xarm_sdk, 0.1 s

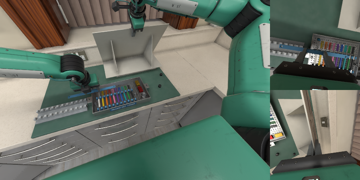R 692 -199 291, 50 -1 -87, 87 0 50, 3. L 515 94 103, 31 0 -95, 0 -100 0, 59. Base. Camera 129 -24 510, 60 -20 -77, -31 -95 0
right.set_servo_cartesian([692.1, -199.1, 290.5, 150.0, 0.3, 89.6])
right.set_gripper_position(22)
left.set_servo_cartesian([515.1, 93.6, 103.0, -179.9, -18.4, -0.2])
left.set_gripper_position(454)
base.move(0.0, 0.0, 0.0)

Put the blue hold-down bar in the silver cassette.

right.set_servo_cartesian([691.7, -199.7, 291.1, 149.8, 0.3, 89.6])
right.set_gripper_position(0)
left.set_servo_cartesian([492.8, 42.9, 101.9, -180.0, -18.2, -0.2])
left.set_gripper_position(379)
base.move(0.0, -0.1, 0.0)
